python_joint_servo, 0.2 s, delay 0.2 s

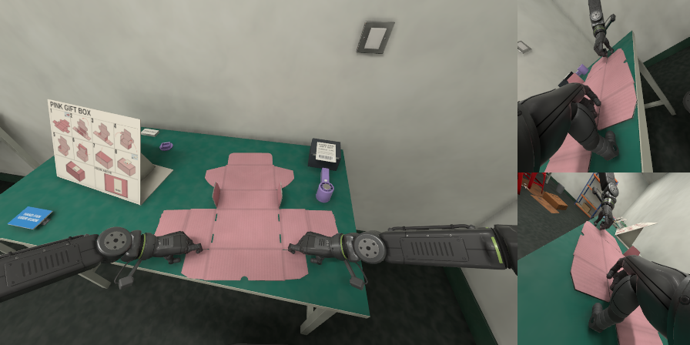R joints 78 60 -125 117 110 -2 -52, 374 -124 6, 9 25 -96, 30 92 26, 31, tips 12 9 91, 13 70 91, 5 37 62, -8 34 56, -18 33 50. L joints 40 74 -80 112 122 -24 -77, 374 204 6, 9 -25 -97, -30 92 -26, 32, tips 12 -9 91, 13 -70 92, 5 -37 63, -8 -34 56, -18 -33 50. Torso joints 731. Base. Camera 134 0 603, 70 0 -71, 0 -100 0
right.servo_j([1.353, 1.042, -2.187, 2.034, 1.912, -0.040, -0.916])
right.gripper.move(0.031)
right.move_thumb(0.012, 0.009, 0.091)
right.move_index(0.013, 0.070, 0.091)
right.move_middle(0.005, 0.037, 0.062)
right.move_ring(-0.008, 0.034, 0.056)
right.move_little(-0.018, 0.033, 0.050)
left.servo_j([0.692, 1.286, -1.391, 1.955, 2.129, -0.413, -1.339])
left.gripper.move(0.032)
left.move_thumb(0.012, -0.009, 0.091)
left.move_index(0.013, -0.070, 0.092)
left.move_middle(0.005, -0.037, 0.063)
left.move_ring(-0.008, -0.034, 0.056)
left.move_little(-0.018, -0.033, 0.050)
torso.move(0.731)
base.move(0.000, 0.000, 0.000)

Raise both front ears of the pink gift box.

right.servo_j([1.358, 0.986, -2.208, 2.029, 2.046, 0.014, -1.026])
right.gripper.move(0.032)
right.move_thumb(0.013, 0.009, 0.091)
right.move_index(0.013, 0.070, 0.092)
right.move_middle(0.005, 0.036, 0.062)
right.move_little(-0.017, 0.032, 0.050)
left.servo_j([0.692, 1.252, -1.395, 1.960, 2.111, -0.396, -1.320])
left.move_index(0.013, -0.070, 0.091)
left.move_middle(0.005, -0.036, 0.063)
left.move_little(-0.017, -0.033, 0.050)
torso.move(0.729)
